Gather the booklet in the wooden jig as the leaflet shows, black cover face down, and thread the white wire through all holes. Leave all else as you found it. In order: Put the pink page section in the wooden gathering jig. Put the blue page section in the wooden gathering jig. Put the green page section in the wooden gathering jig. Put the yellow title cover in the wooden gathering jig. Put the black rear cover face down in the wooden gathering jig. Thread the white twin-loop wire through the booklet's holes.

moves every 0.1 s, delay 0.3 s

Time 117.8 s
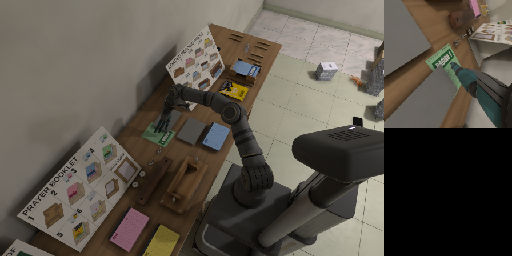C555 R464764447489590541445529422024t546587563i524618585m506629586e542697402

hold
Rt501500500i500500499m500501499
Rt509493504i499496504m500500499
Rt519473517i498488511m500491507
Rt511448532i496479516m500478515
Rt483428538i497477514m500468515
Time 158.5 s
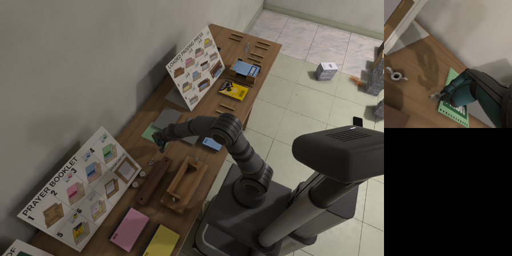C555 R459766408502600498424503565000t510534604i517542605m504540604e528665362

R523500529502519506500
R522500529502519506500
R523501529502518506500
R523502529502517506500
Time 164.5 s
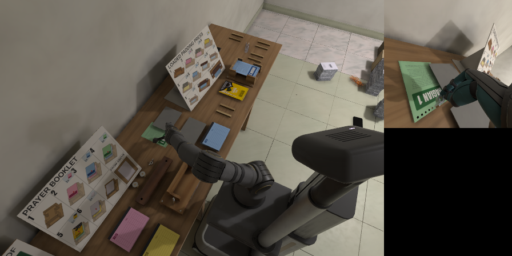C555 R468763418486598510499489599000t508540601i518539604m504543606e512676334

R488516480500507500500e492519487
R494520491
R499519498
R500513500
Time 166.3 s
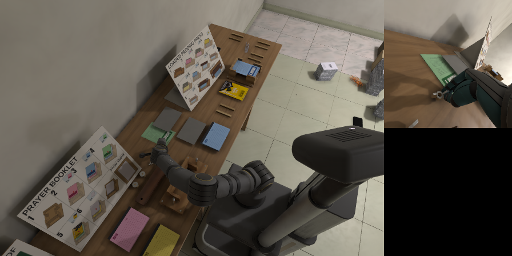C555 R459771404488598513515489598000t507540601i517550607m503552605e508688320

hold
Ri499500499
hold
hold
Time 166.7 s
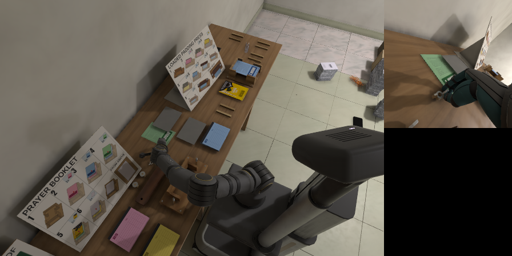C555 R459771404488598513515489598001t508540601i519554607m503552605e508688320

hold
hold
R500500501
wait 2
R501500501
R500500502
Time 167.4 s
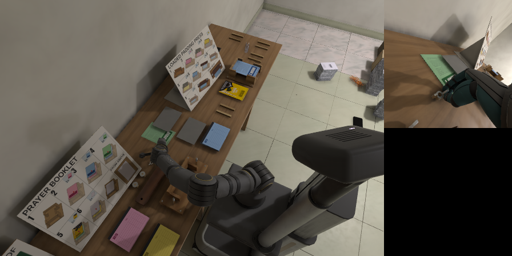C555 R459771404487598513515489598001t508540601i518554606m503552605e508688320

R499500503
R497500503
R497499503
R498498503
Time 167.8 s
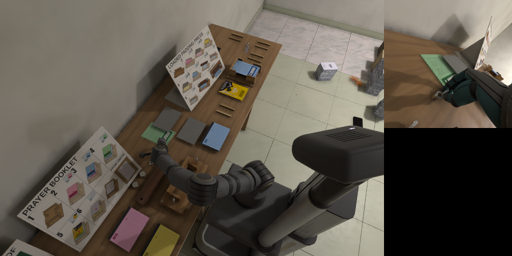C555 R459771404487598513515489598001t508540601i518554606m503552605e507688320

R500496502
R502491501
R502485501
R500479504
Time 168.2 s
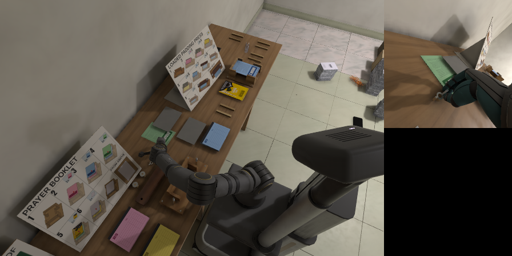C555 R458771405488598513515489598001t508540601i518554606m503552605e507689321

R496475508
R487480515498491498500
R476491524495475496500
R467497531493460495500
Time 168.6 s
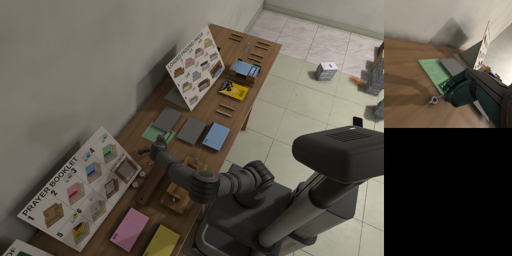C555 R459765406487598513515489598001t508540601i518554606m503552605e509686321

R463494533493453494500
R461492533495451494500
R460498533496451494500
R460506533497453494500
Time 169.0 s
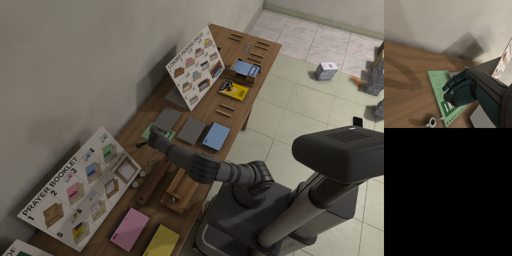C555 R451762412490599504489495599001t508540601i518554606m503552605e509680335

R463510531497456494500
R468509527498462495500
R481506518499475497500
hold
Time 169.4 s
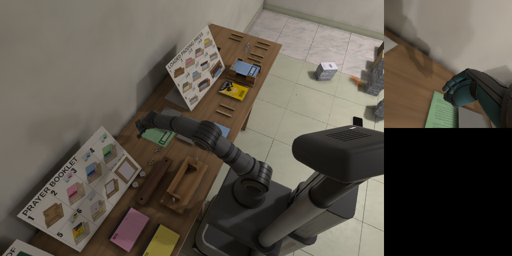C555 R435763425503600496428505570001t508540601i518554606m503552605e512680365

hold
hold
hold
hold
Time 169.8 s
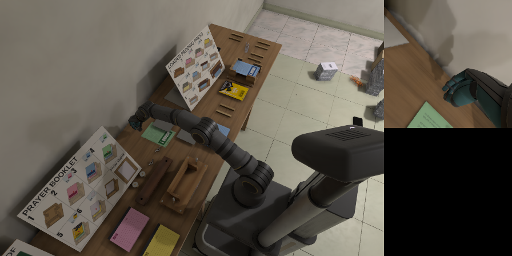C555 R429764431508600496412509547001t508540601i518554606m503552605e512695380

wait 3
R500509499t505486503i500499499m500501500
R500517499t505484503i500501499m500503500
R500520500
R500514500
R500507500
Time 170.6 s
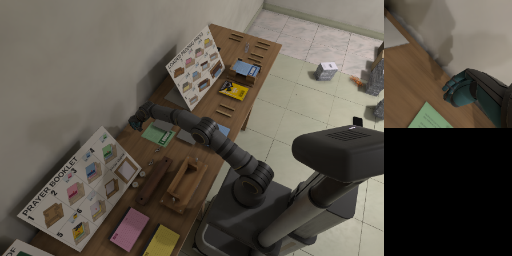C555 R428765430508600496412509547004t509537602i518554606m503552605e512695380

hold
hold
hold
R520499490
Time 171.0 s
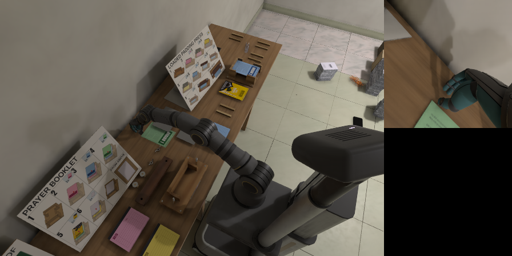C555 R428771430508600496412509547018t513524604i518555605m503555605e511698381

R538499481
R537499481
R519499490
R505501497
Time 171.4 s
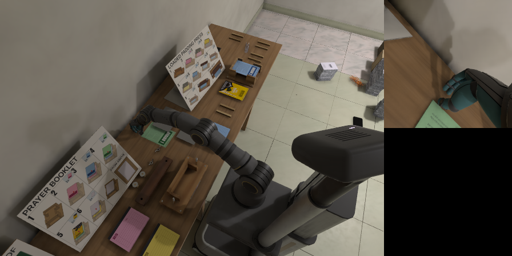C555 R429772430508600496412509547019t513524604i518555605m503555605e512696380

R501501500
hold
hold
R497497502500500501500
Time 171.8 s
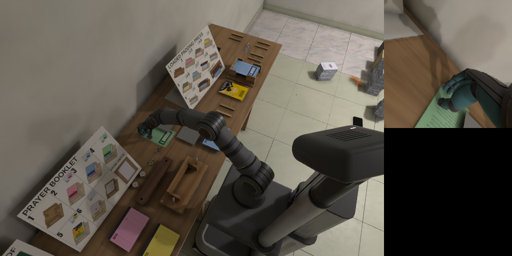C555 R439771425507600496412508547019t513524604i518555605m503556605e517684379

R492493505
R482493510501500502500
R474495514502500503500
R475502514
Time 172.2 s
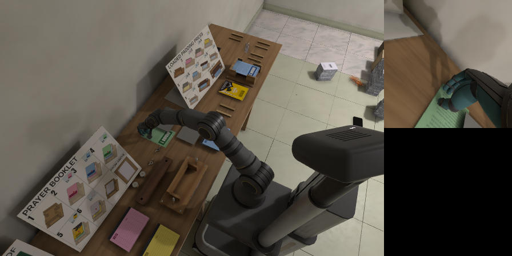C555 R439771425507600496412508547019t513524604i518555605m503555605e517685379

R482506510501500503500
R491507505501500502500
R497505502
R499503501
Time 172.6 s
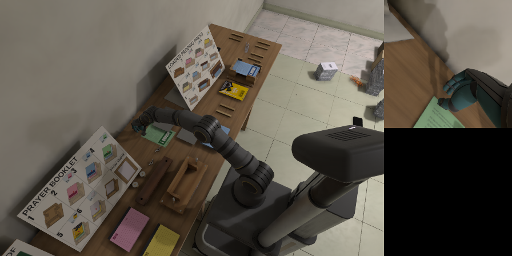C555 R430770429505600497412505547019t513524604i518555605m503555605e513692380

hold
hold
hold
R499499501497500495500
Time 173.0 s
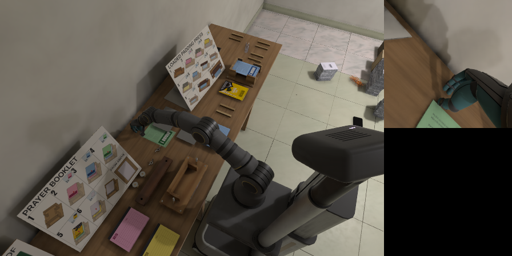C555 R428772430503600498412504547019t513524604i518555605m503555605e512695381

R499499501495500491500i500501501
R499499501495500491500
R502499499
R516500492
R532501483500500500500
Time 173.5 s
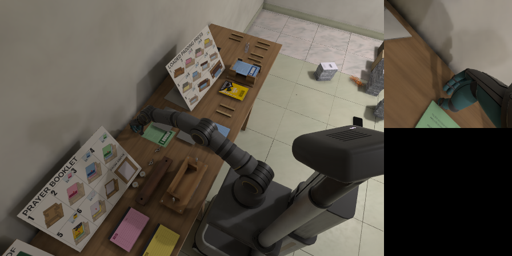C555 R428772430508600495412510547019t513524604i518555605m503555605e511699381

R536501480
R524501487i500499500
hold
R505504497m500490498
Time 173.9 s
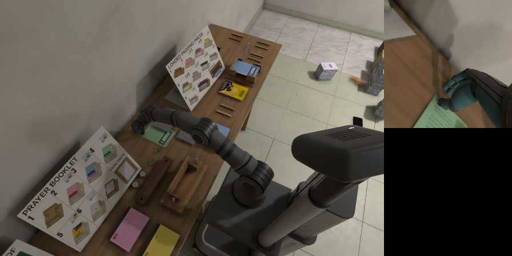C555 R431771429512599493413514546019t513524604i518556606m503555605e512694380

Ri500491498m500487498
Ri500490497m500486497
R502504499i500488497m500484496
R497503502i500487497m501483496
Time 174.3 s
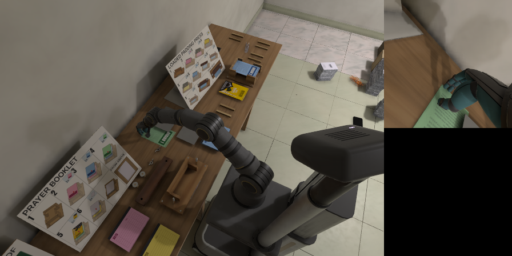C555 R438771425511599494412512546027t513524604i518562607m503565607e516686379

R494500504i500487497m501482495
R493495504i500488497m501483495
R494481503499501499500m500486495
R497462503499503498500i499500500m500493497
R503451501496510494500i500506502m499506502
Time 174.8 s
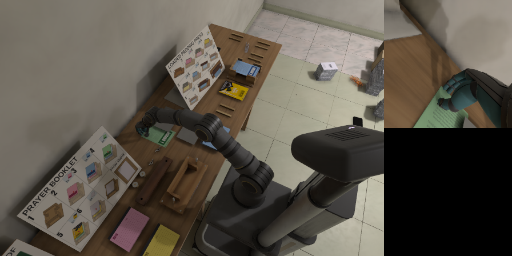C555 R437771426511599494412513546022t513524604i518557606m504559606e515689379

R513450498490520487500i500507502m500510503
R524460493485528482500
R535474489482533480500
R543485487480534481500m500502501
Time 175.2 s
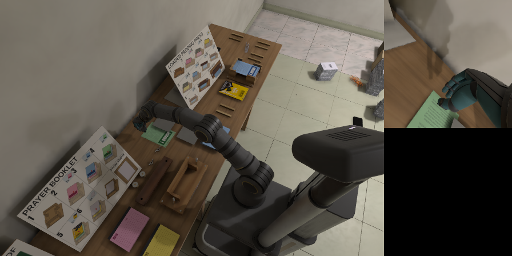C555 R436760427515598491415517550012t513524604i518550604m504547602e514688378

R545488488477534484500
R544489491475533487500
R540491494474533489500
R535495497473533492500
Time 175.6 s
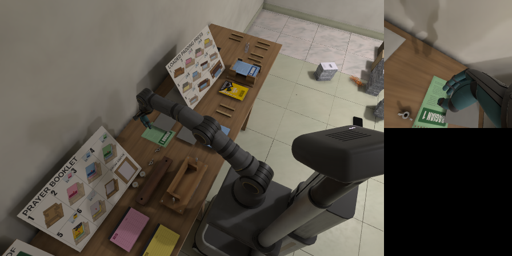C555 R447749423527589462446546571019t513524604i518555605m504555605e513688376

R530498502473534495500
R525500507472534498500
R521502511472533501500
R517503516473533504500
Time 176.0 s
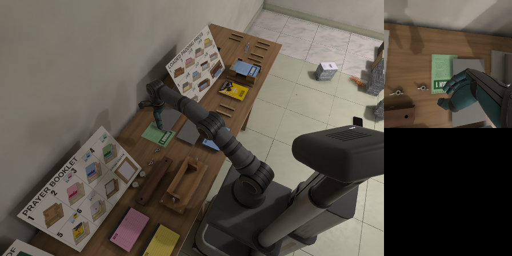C555 R462745419515567428485574566019t513524604i518555605m504555605e518687382

R515504522474533507500
R513503529475534510500
R512504535476534513500
R514503535478533515500
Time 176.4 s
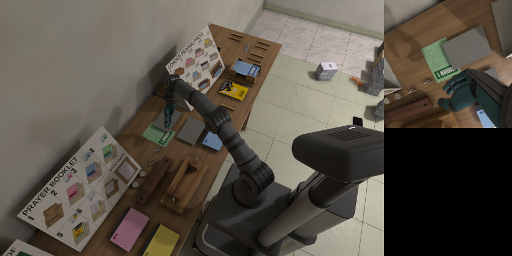C555 R469744422479538410508593537019t513524604i518555605m504555605e525691391

R519503529479533518500
R519503519484528516500
R513501509491517510500
hold
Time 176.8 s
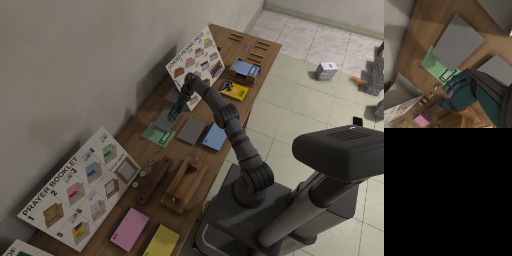C555 R472744434438504421502600503019t513524604i518555605m504555605e535697400

hold
hold
Rm500512500
Rm500514501
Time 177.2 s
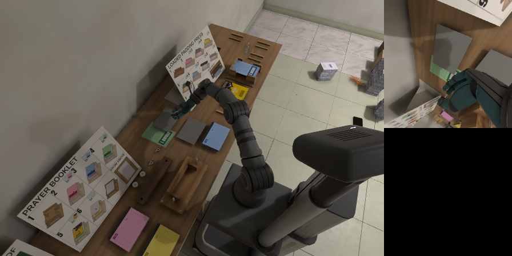C555 R476744440422483440486599490019t513524604i518555605m504555605e544693402

R500500500m500519503
Rm500519501
Rm500520499
Rm500520497
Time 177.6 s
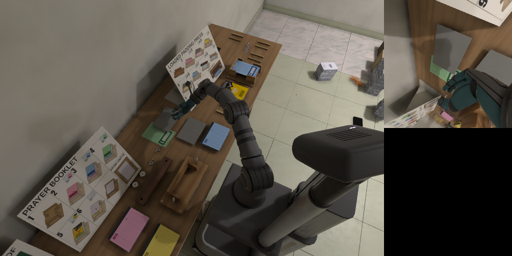C555 R476744440422483440487599490024t513524604i518555605m504564606e544693402

Rm500520495
Rm500519493
Rm500519491
Rm500518489
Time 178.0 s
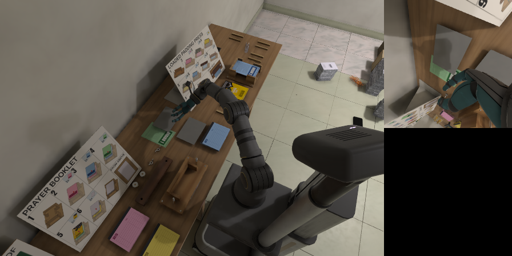C555 R476744440422483440487599490036t513524604i518555605m504589606e543693402

Rm500514491
Rm500509494
Rm500506496
R500501500m500505496
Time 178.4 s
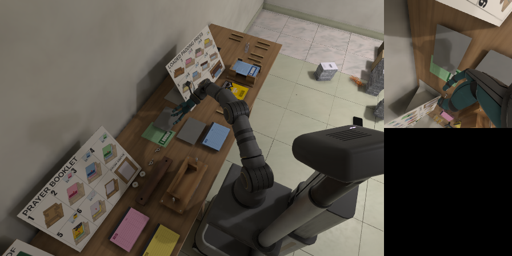C555 R476744440422483440487599490048t513524604i518555605m503614596e543693402

R500509501m500505496
R500517501m500504496
R500519501
R500513500
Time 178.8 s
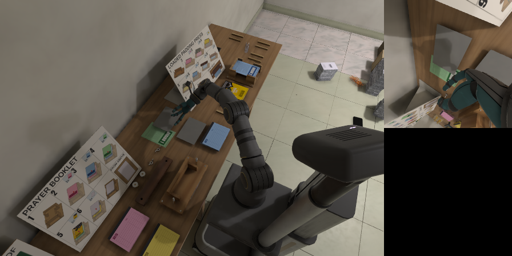C555 R476744440422483440487599490054t513524604i518555605m503624589e543693402

R500507500
hold
hold
hold
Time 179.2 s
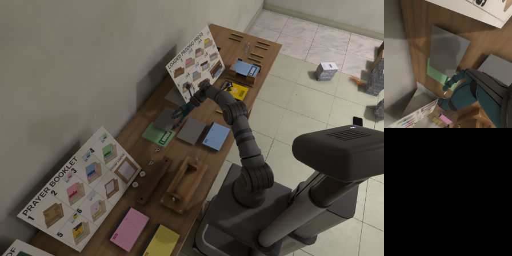C555 R477750440422483440487599490055t513524604i518555605m503628585e543697403

R500500500
hold
R500501500
Rm501500501
Rm501498503
Rm501498504
Rm500500501
R498499497m500502498
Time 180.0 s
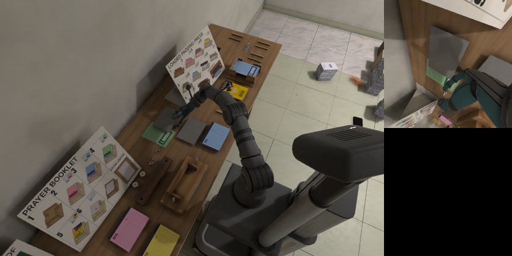C555 R477751440422483440487599490055t513524604i518555605m504628587e543698403

R489499480
R481499464m499505493
R483499467m499506492
Rm498506492
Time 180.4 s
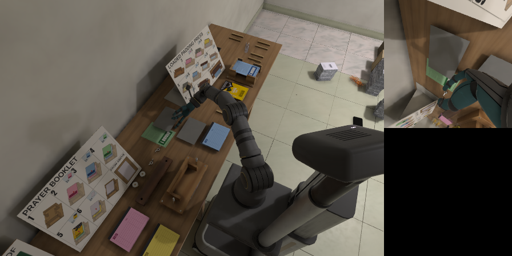C555 R476751440422483440487599490055t513524604i518555605m504627588e543698403

R491505489m489505492
Rm484505491
hold
R496507496m484505491
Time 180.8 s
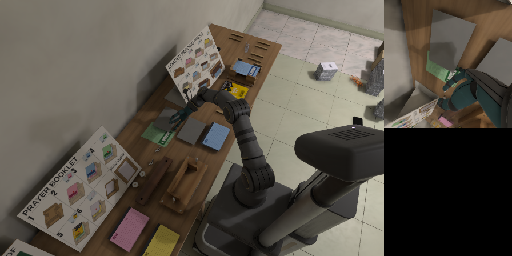C555 R473750432421487440489599494058t513524604i518555605m512633581e542688399

R505506510494500503500
R514506523m484504491
R515505523m484504491
R511503514m489504491
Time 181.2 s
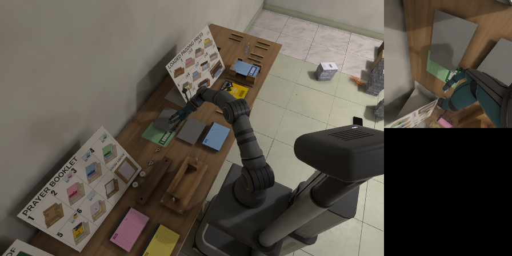C555 R473750432421488440489599495058t513524604i518555605m509633580e542688398

Rm500505492
Rm511506492
Rm515506492
R500502500m515506492
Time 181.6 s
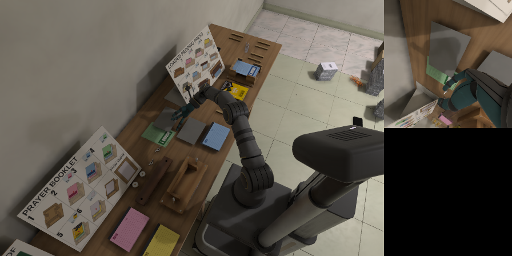C555 R476750438422484440487599490056t513524604i518555605m493630584e543695402

R494502493m516505491
R489503484m515504491
R487503481m510504491
R489503483m499505492
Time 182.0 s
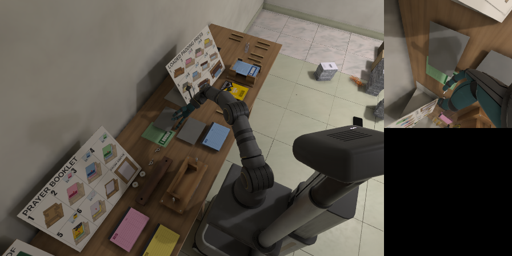C555 R477750438421483441487599489056t513524604i518555605m504630584e543695402

R491501487m485506492
R492501488m485506492
Rm485506492
Rm485506492
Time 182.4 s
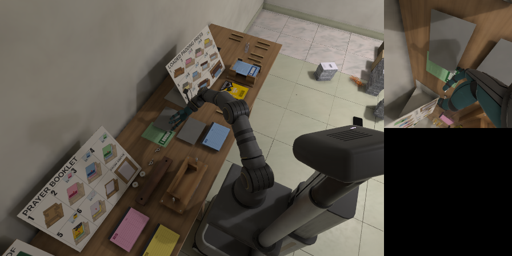C555 R473750432421484441487599491056t513524604i518555605m518630583e542691400

Rm485506492
hold
hold
hold
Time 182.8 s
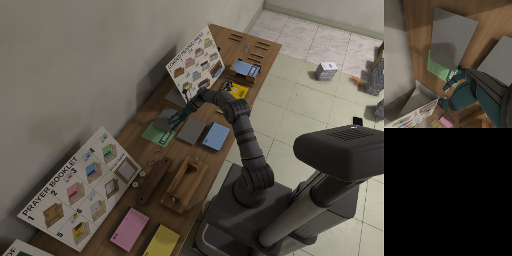C555 R472750431421487440488599494058t513524604i518555605m518633579e542688398

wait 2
Rm484505494
hold
Rm484504496
Rm484502499
Rm484500501
Rm484499503
R496505494m485496507
Rm485490513
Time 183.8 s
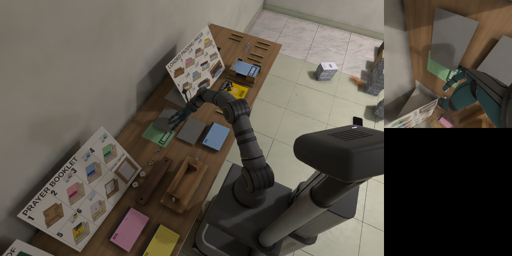C555 R472750431421487440488599495058t513524604i518555605m518633578e542687398

Rm485486516
Rm485486516
Rm485486515
Rm485486515
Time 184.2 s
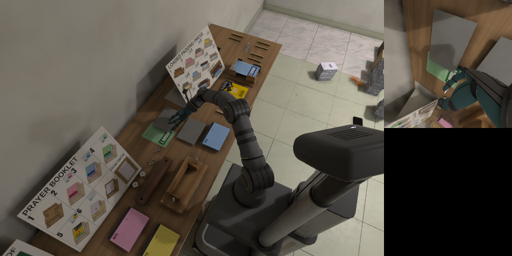C555 R473750431421488440489599495056t513524604i518555605m518631581e542687398

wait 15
R493501489
R492501487
R492501485
R491501484
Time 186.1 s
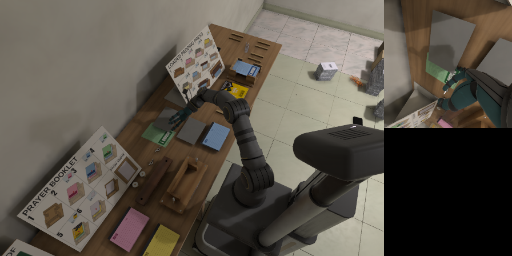C555 R473751432420489440490599496056t513524604i518555605m518629583e542687398

R491501485m485486515
hold
Rm485486516
hold
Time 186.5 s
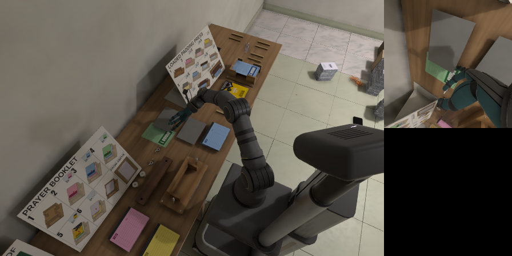C555 R473751431420490441490599497056t513524604i518555605m520629582e542686397

hold
R496502500
R501502511m484487516
R505501516m485486516
R508499516m485486514
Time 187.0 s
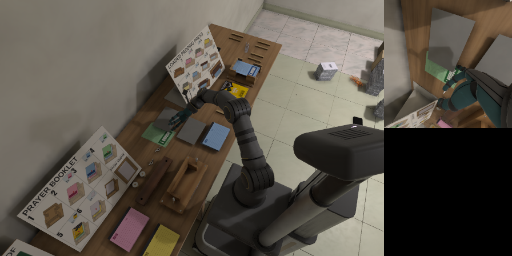C555 R473750430420491441490600497056t513524604i518555605m522630581e542685397

R508497512m485495504
R506496510m493508493
R503496505m500511490
Rm504509491
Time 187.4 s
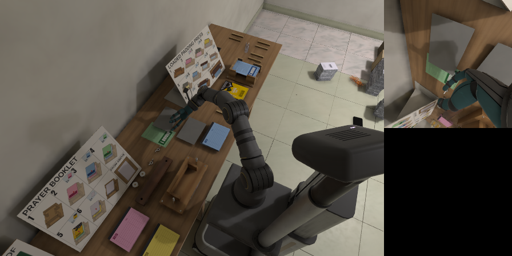C555 R474751435421486440488599492050t513524604i518555605m507617596e542691400

hold
hold
R501503495m501501499
R502506491
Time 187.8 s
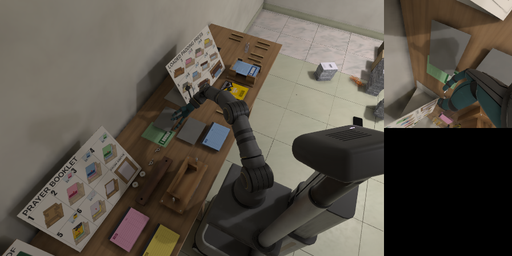C555 R476749437421484440487599490054t513524604i518555605m501625589e543693401

R501505489
R498502491
R496501492
R495500493
